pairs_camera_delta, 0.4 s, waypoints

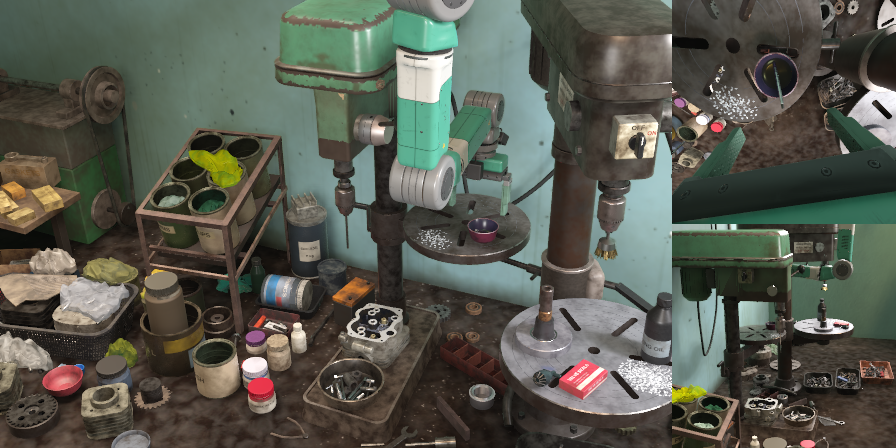R 316 -44 1896, 2 90 44, 89 19 -42, 109. Base. Camera 1479, -5 -87 -49

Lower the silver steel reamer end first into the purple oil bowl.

position x=-4 y=-6 z=-12 rotation rx=+3.5 ry=+0.7 rz=-1.8 grip=+1 | base forward=+0 left=+0 turn_left=+0.0
